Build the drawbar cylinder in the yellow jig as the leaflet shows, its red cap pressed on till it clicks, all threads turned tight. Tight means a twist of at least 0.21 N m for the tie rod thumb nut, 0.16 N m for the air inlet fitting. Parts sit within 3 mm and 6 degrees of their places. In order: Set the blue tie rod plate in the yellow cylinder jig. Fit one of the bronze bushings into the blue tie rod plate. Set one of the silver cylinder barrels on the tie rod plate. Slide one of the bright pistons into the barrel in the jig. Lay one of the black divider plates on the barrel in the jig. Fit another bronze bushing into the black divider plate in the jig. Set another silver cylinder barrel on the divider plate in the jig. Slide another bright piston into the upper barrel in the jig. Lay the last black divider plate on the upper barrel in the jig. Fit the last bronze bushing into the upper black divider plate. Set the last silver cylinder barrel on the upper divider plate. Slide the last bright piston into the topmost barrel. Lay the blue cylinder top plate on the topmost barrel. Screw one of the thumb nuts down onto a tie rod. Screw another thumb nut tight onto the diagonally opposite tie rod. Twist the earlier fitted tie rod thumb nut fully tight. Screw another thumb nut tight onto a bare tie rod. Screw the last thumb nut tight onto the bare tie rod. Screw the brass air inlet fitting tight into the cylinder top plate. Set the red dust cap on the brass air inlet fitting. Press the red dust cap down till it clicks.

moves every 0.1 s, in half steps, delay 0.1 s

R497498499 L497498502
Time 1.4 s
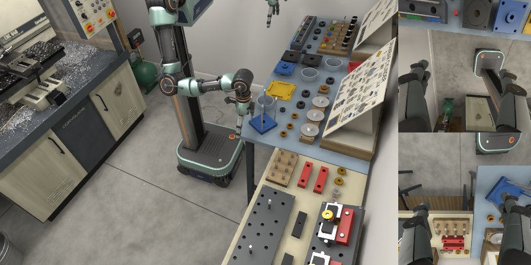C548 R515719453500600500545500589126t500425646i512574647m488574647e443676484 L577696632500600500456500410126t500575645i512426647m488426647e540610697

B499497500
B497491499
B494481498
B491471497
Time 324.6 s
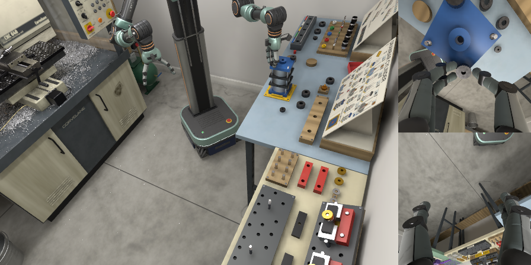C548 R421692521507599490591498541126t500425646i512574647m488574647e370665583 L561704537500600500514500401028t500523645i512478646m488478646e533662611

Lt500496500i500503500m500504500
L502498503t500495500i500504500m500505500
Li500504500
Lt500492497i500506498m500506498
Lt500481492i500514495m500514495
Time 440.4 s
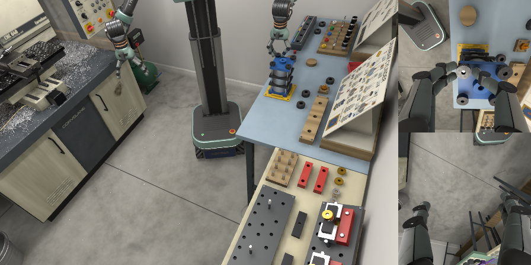C548 R385691533502599489600498500126t500425646i512574647m488574647e364665610 L571704555500600499598500478027t500523645i512478646m488478646e602649628

L499498503500390500500
L499498503500390500500
L500498504500388500500
L500498504500386500500
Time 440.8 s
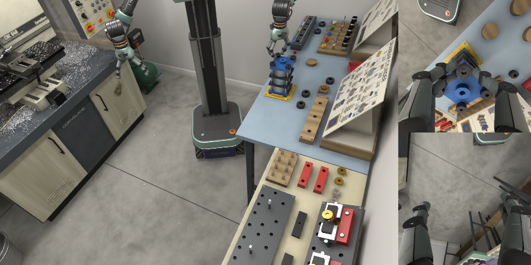C548 R385691533502599489600498500126t500425646i512574647m488574647e364665610 L571704555500600500588500547028t500523645i512478646m488478646e602650628

L499498503500388500500
L498498504498388501500
L498498504498390501500
L499498503500390500500
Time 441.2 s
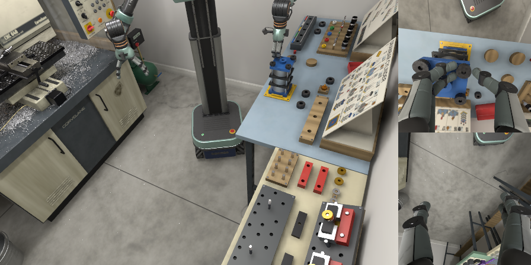C548 R385691533502599489600498500126t500425646i512574647m488574647e364665610 L570704556500600500516500599028t500523645i512478646m488478646e602649629

L498500501500390500500
L498500501500392500500
L498498501500388500500
L498498501500388500500
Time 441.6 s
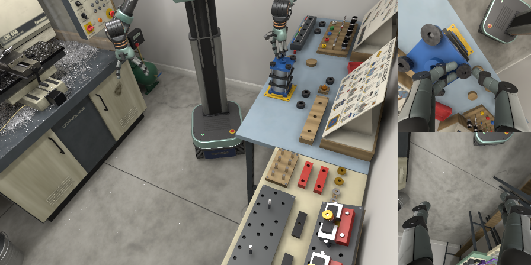C548 R385692533502599489600498500126t500425646i512574647m488574647e364665610 L570705555500600500439500579028t500523645i512478646m488478646e601651628

L498498501498390501500
L499498503498388501500
L499498503500390500500
L498498501500388500500
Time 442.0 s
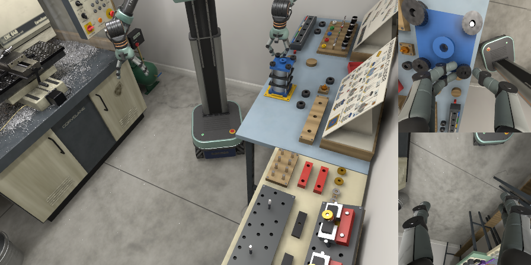C548 R385691533502599489600498500126t500425646i512574647m488574647e364665610 L570704555500600500402500520028t500523645i512478646m488478646e601651628

L500498500500390500500
L501498502500390500500
L501498502500414500500
L501498502500458500500
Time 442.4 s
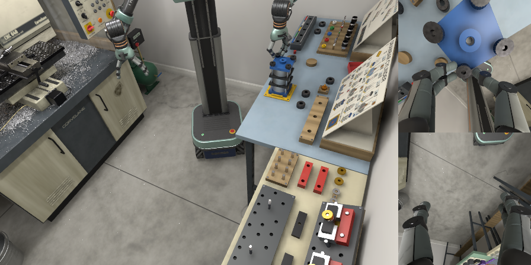C548 R385692533502599489600498500126t500425646i512574647m488574647e364665610 L570704555500600500417500444028t500523645i512478646m488478646e601652628

hold
hold
Lt500497500i500503500m500504500
Lt500496500m500505500
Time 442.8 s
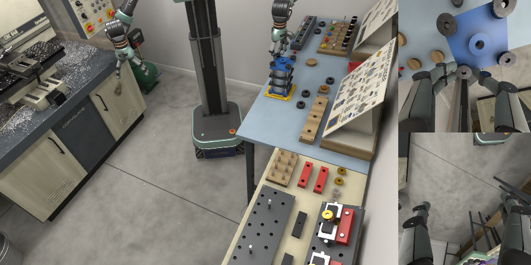C548 R385691533502599489600498500126t500425646i512574647m488574647e364665610 L570704555500600500423500436027t500523645i512478646m488478646e601652628

Li500504500
Lt500499501i500504501m500501500
Li500499500
Lt500488495i500508497m500510496
Lt500476489i500517493m500519493
Lt500477489m500518493
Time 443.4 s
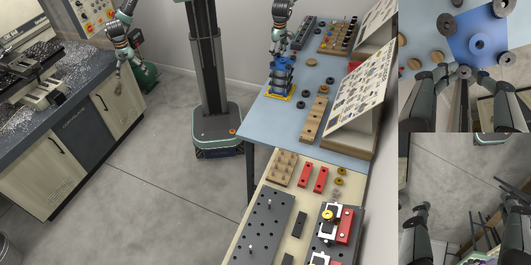C548 R385692533502599489600498500126t500425646i512574647m488574647e364665610 L570705555500600500423500436018t500518645i512483646m488483646e600652628

L499498503500508500500t500477490i500517494m500519493
L499498503500546500500t500477489i500517493
L499498503500586500500i500518493
L499498503500606500500t500476488m500519492
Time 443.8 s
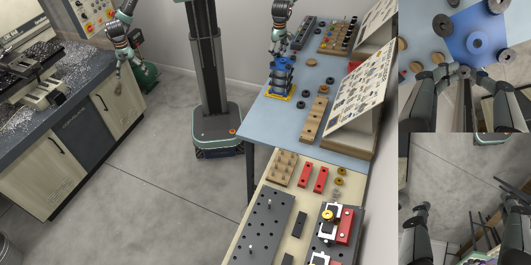C548 R385691533502599488600498500126t500425646i512574647m488574647e364665610 L570705555500600500407500464017t500518645i512483646m488484646e600652628

L499498503498612501500i500519492
L499498503498612501500t500475488i500520492m500520492
L501498502500614500500t500474486i500521491m500521491
L501498502500610500500
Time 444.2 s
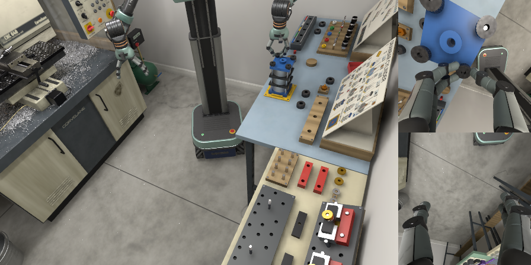C548 R385691533502599489600498500126t500425646i512574647m488574647e364665610 L570705555500600500406500533017t500518645i512483646m488484646e600652628

L501498502500614500500t500472485i500522490m500523490
L499498503500612500500t500470483i500524489m500524489
L499498503500612500500
L499498503500614500500
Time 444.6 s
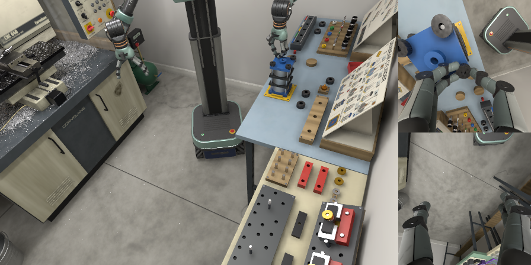C548 R385691533502599489600498500126t500425646i512574647m488574647e364665610 L570705555500600500461500592017t500517644i512483646m488484646e601651629

L499498503500612500500t500471484
L499498503501612502500
L499498503501612502500
L499498503500612500500
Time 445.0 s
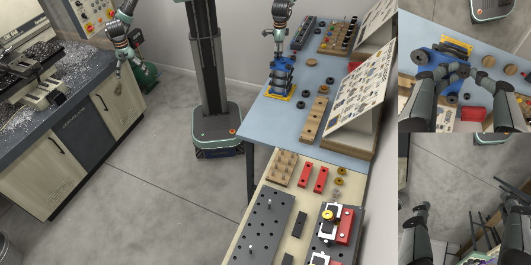C548 R386691533502599489600498500126t500425646i512574647m488574647e364665610 L571705555500600500549500587017t500517644i512483646m488484646e602650629

L500498504500614500500
L500498504500612500500
L500498504502604499500
L500498504502566499500
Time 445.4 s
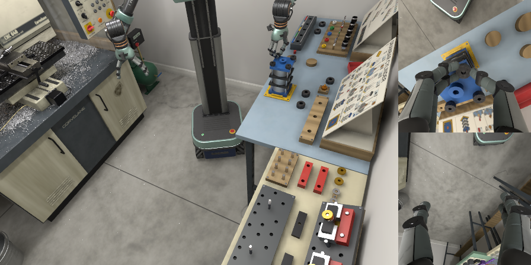C548 R385692533502599489600498500126t500425646i512574647m488574647e364665610 L571705555500600500597500525017t500517644i512483646m488484646e602649629

L500498504500526500500
hold
hold
L500498504502538499500
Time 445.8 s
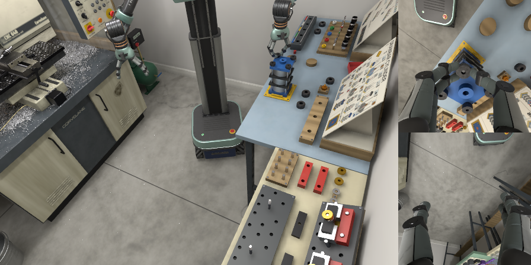C548 R385692533502599489600498500126t500425646i512574647m488574647e364665610 L571705555499600499599501513016t500517644i512483646m488484646e602649629

L500498504501576497500
L500498504499594498500
L501498506500588500500
L501498506502556499500
